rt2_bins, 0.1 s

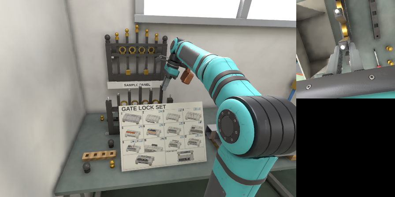R 578 -135 298, 10 29 -95, 94 -34 -1, 15. Base. Camera -70 323 615, 78 -44 -44, -47 -88 3

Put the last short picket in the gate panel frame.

0 128 128 123 128 128 128 241 128 128 128
